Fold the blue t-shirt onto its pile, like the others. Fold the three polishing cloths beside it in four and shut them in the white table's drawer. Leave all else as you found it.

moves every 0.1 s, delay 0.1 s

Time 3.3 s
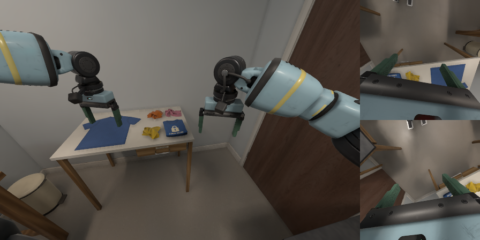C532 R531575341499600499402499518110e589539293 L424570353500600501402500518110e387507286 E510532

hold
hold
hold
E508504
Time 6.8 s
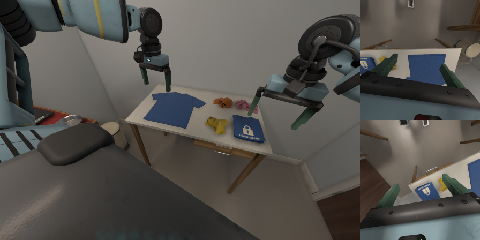C543 R569571322499600500415499552110e606536253 L474566372500600501415500553110e415503322 E532543

B532539516
B533539516
B533539516
B533540517
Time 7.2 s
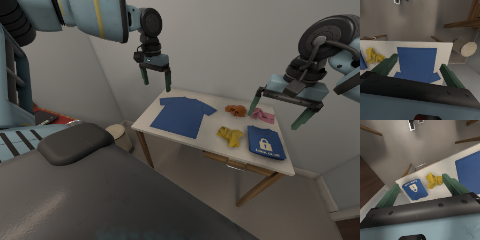C543 R569571322499600500415499552110e606536253 L474566372501600501415500553110e416503322 E532543

B533540517
B534539517
B533539516
B533539516
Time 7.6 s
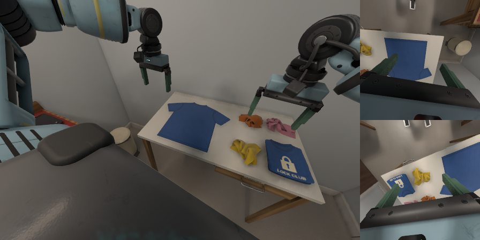C543 R569571322499600500415499552110e606536253 L474566372501600501415500553110e416503322 E532543

B532538516
B531537516
B530536515
B530535515
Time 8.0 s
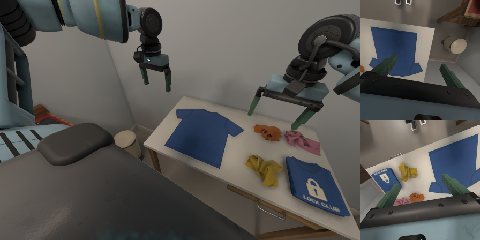C543 R569571322499600500415499552110e606536253 L474566372501600501415500553110e416503322 E532543

B529533514
B527532513
B525530513
B524528512
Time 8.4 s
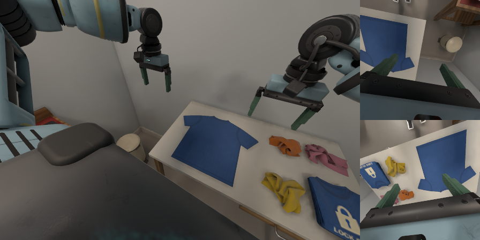C543 R569571322499600500415499552110e605536253 L474566372500600501415500553110e415503322 E532543

B523526511
B521525510
B519523510
B517520509
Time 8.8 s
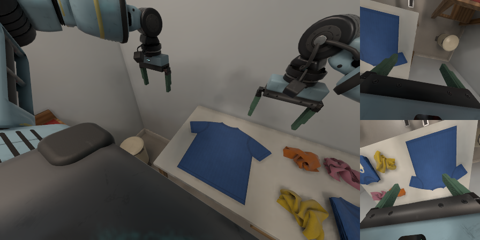C543 R569571322499600500415499552110e605536254 L474566372501600501415500553110e415503322 E532543

B515517507
B513515506
B511513505
B509510505
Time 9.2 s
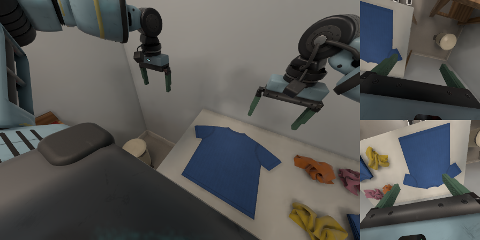C543 R569571322499600500415499552110e605536255 L474566372501600501415500553110e415503323 E532543

B507507504
B504505502
hold
hold
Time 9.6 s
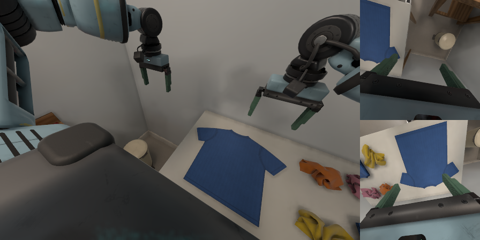C543 R569571322499600500415499552110e605536256 L474566372501600501415500553110e414503323 E532543

hold
E488503
E462510
E429519
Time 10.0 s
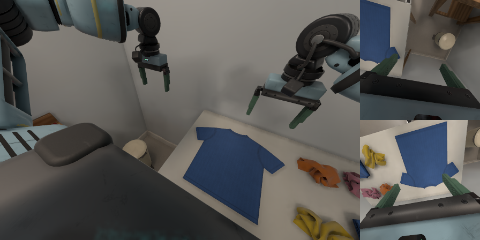C544 R567570324499600500413499550110e604535259 L470566372500600501414500550110e412503322 E530543

E399526
E382531
E382531
E401526
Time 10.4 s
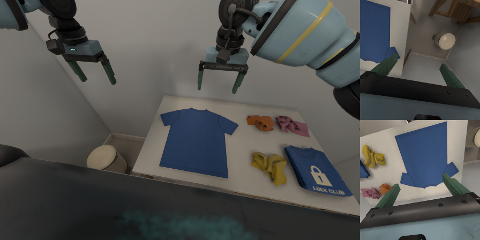C550 R522569345499600500400499509110e583534301 L415564348500600501401500510110e382501279 E505550

E434517
hold
hold
hold
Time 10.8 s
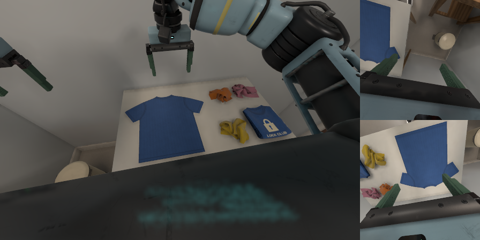C554 R490567348500600499402499481110e561532323 L385563320500600501402500482110e374500244 E489554

hold
hold
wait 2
R500505501499500500500 L500505501499500500500
R500515501e500517508 L500514502e496513505
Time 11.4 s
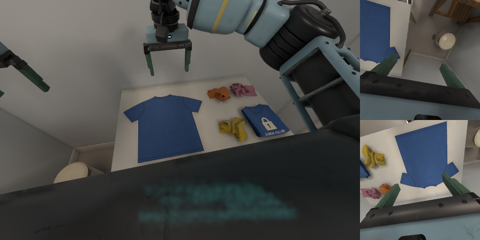C555 R489567348499600499402499480110e560532324 L385563320500600501402500481110e374500244 E489554

R499524502498500499500e500530514 L500523502499500500500e491524505
R500529501e500536516 L499529500498500499500e489530504
R499523500e502530512 L499523500e491526500
R500520498e502527510 L500520499e494523500
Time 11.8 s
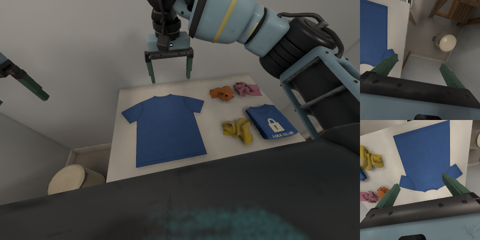C555 R490570340500600497402500480110e562535320 L386566312501600498402500481110e373500238 E489554

R501517499e501526509 L501517499e495523499
R500516500e500525508 L501517499501500501500e495523498
R500518500501500500500e500525507 L500518500e495523498
R500516499e500523506 L500516500e497521499
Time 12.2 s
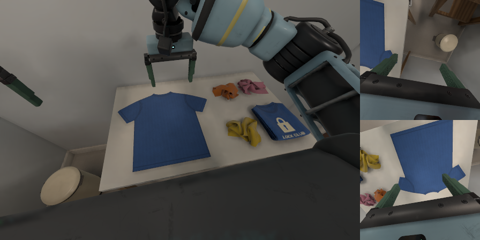C555 R492568334500600497402500480110e563536318 L388564305500600499402500481110e371500231 E489554

R500515499e500522506 L500514499e498521499
R500515499e499522505 L500515499501500500500e498522497
R500512499501500500500e498521505 L500512499e498521497
Re499513503 Le499512498
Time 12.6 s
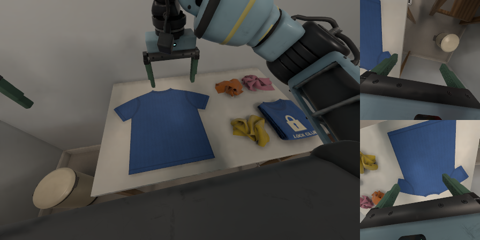C555 R493564329500600498402500480110e564535316 L389559300500600500402500481110e371499226 E489554

R500499500501500501500
hold
L500502500500500500500
hold
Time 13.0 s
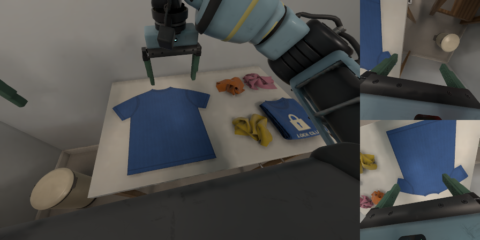C555 R493561328499600500402499480110e564536316 L389557300500600501402500481110e371499225 E489554

L500501500
R502505503500500500496
R507510509e511496499
R512518516501500500489e520492498
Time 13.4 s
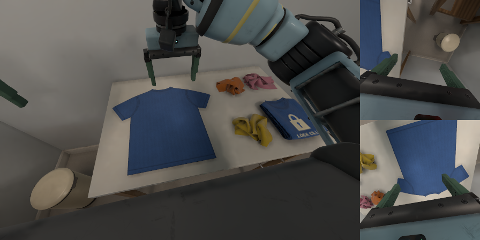C555 R494563329499600500402499480106e564537316 L389558300500600501402500481110e371500224 E489554

R517524522503500500500e525490497
R521529526503500500492e525496497 L500501500
R521528527502500501500
R521529527502500501491
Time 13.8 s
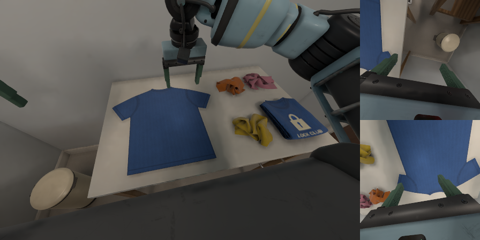C555 R501574339499600503402500480089e574533315 L389557299500600501402500481110e371500224 E489554

R521530528503500500500
R521529528503500500492
R521530527503500500500
R521529527503500500491
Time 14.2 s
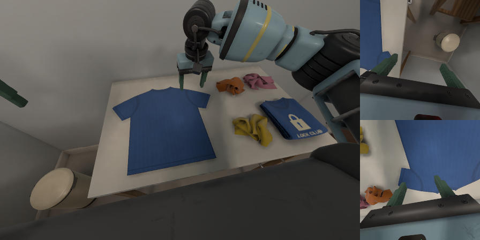C555 R511587351498600507402500480072e581540315 L389557299500600501402500481110e371500224 E489554

R521529527503500501500
R520529526503500501491
R521530526503500500500
R519526524502500500496
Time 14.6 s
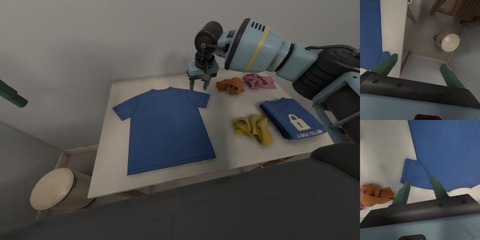C555 R520600363498599511402500480054e585546314 L389557299500600501402500481110e371500224 E489554

R514519519502500500500
R508512511
R503505504
hold
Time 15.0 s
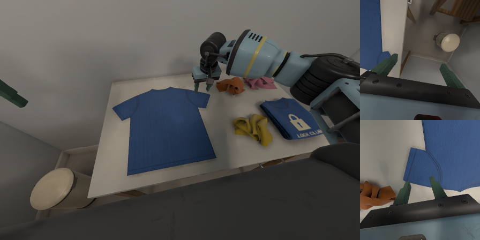C555 R525608370498599513402500480050e586550313 L389557299500600501402500481110e371500224 E489554

hold
R500500500
L498500499
L496500498501499500500
L493501497501498499500
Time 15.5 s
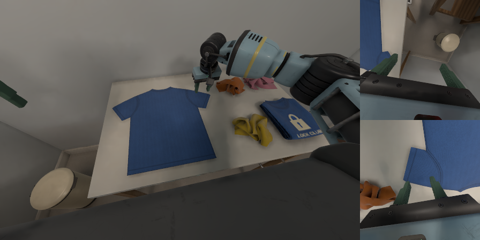C555 R525608370498599513402500480050e586551313 L388557299500600501402500481110e371500224 E489554

L490501495501498499500e496503490
L488501493502497499500e495504487
L487502492503497498500e493507485
L485503491503496497500e492510483
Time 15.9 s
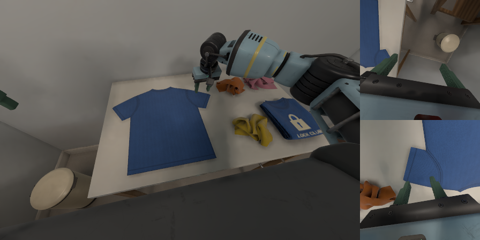C555 R525608370498599513402500480050e586551313 L384558297502600504403502477110e369501220 E489554

L483505490503496497500e491513482
L483507489503496497500e490516481
L484509488503496496500e490518480
L486511488504496495500e490521479
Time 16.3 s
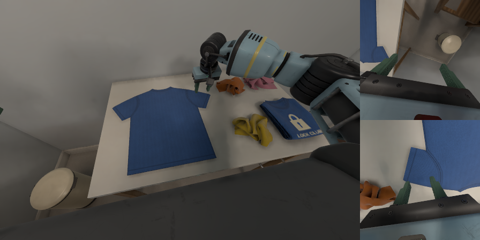C555 R525608370498599513402500480050e586551313 L377560292506599509405509471110e365507212 E489554

L488513489504496495500e490524480
L490516491504497494500e490528482
L493520492505498493500e490533483
L498522495505499492500e491536486
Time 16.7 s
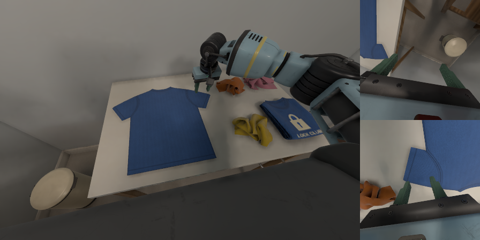C555 R525608370498599513402500480050e586551313 L371567288515598516408520467110e360518203 E489554

L504523498505500492500e493537490
L509525502505501492500
L515525506505502491500
Re499500500 L521525510504503489500e497544505
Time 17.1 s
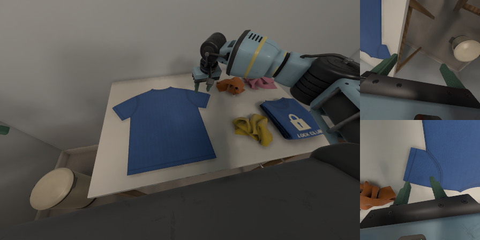C555 R525607370498599513402500480050e586551313 L374577288527593524411534470110e357535198 E489554

L527525514503501488500e499543511
Re501497500 L532525517501499487500e503544517
L537523520498498486500e505545524
L543521522496497485500e507540528
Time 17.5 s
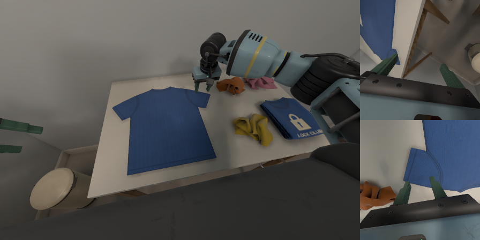C555 R525608370498599513402501480050e586551313 L387589294545585527419551472110e357556203 E489554

L549520523494497485500e510538534
L555514524493499487500e513535538
L560509524492501488500e517530543
L564506522492502490500e520525546
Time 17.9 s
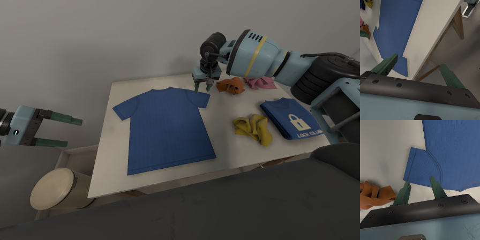C555 R525608370498599513402501480050e586550313 L410596305562576519432564465110e361573218 E489554

L568501520492504492500e522519548
L570497516492506494500e525513550
L571494512492507497500e528507551
L571492508493507500500e530501550
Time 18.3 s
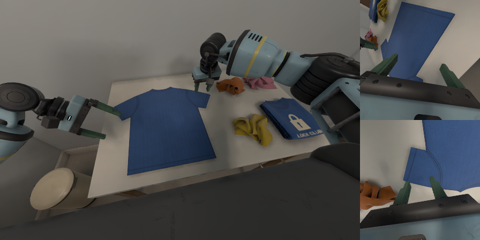C555 R525608370498599513402501480050e586550313 L440596313570571505436566461110e371582240 E489554

L570491503494508502500e532496549
L568490499495508504500e534491547
L565490494495508506500e535486544
L561491490496507508500e536482540
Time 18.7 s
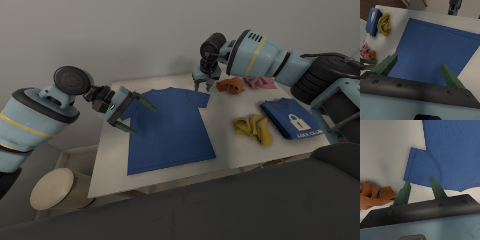C555 R525608370498599513402501480050e586550313 L471592314566574489428559463110e386580262 E489554

L556493487498507510500e537479536
L551495485499506511500e537477532
L546497483500506512500e537476528
L541499482502505512500e536475524
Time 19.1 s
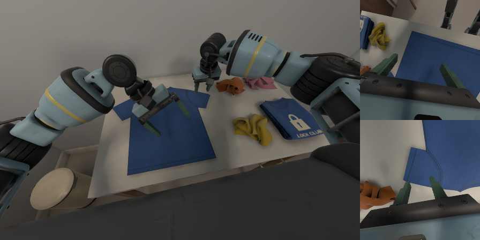C555 R525608370498599513402501480050e586550313 L496590308552583480416545469110e402571279 E489554

L536501483503504512500e535474520
L530503483503503513500e534474516
L525505484504502513500e533475513
L522506486505502512500e531476510
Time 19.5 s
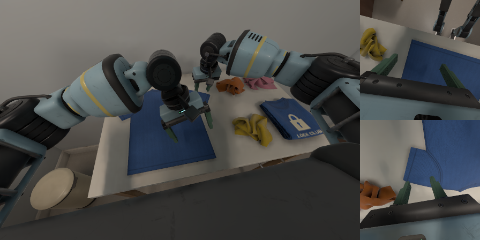C555 R525608370498599513402501480050e586550313 L511591300533593482407528476110e419559288 E489554

L518506487505502511500e528479507
L514506489505501511500e527479505
L511507490506501510500e524481503
L509507492506501509500e523483502
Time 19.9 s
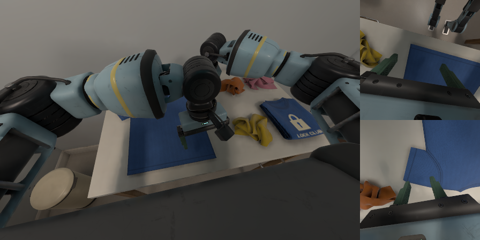C555 R525608370498599513402501480050e586550313 L518594294516598489403513479110e432549291 E489554

L506506494505500508500e520486501
L505505495504500506500e516489500
L504504496504500505500e513489499
L502504497503500504500
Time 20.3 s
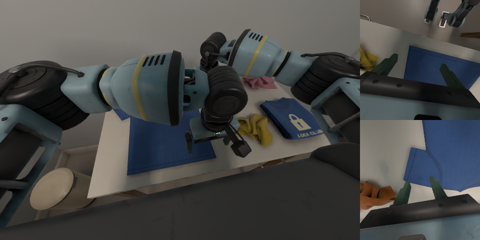C555 R525607370498599513402500480050e586550313 L521596292504600497402504480110e441543292 E489554

L501503499502500503500
L501502499502500502500
L501500499501500501500
hold
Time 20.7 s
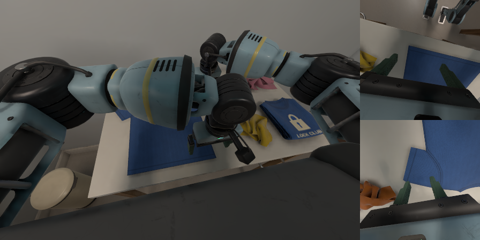C555 R525608370498599513402501480050e586550313 L522598291500600500402500480110e444541291 E489554

hold
R501502500 L501505501500500500488
R501504499499500500500 L503511501500500500463
R502507499498500500500 L504518501
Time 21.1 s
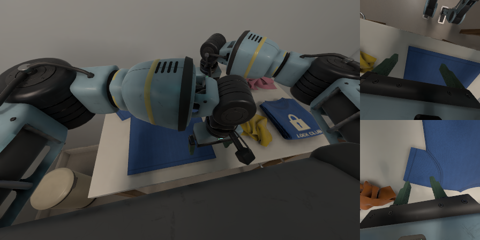C555 R525609370498599513402500480050e586550313 L522599291500600500402500480100e445541292 E489554

R502508499497500500500 L505522501500500500460
R502509498497500500500 L507524501500500500469e507510500
R502508498497500500500 L507524501500500500471e507510499
R503506499 L505518501e505509499
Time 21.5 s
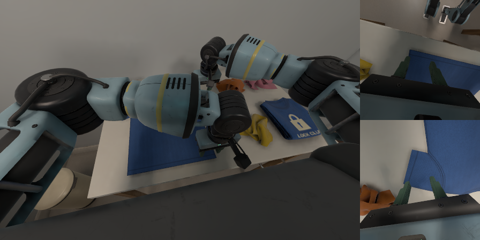C555 R526612369498600509402500480050e586552313 L525608292500600500402500480043e448545291 E489554

R501504500499500500500 L503512501
R501505499499500499500 L501508500
hold
hold
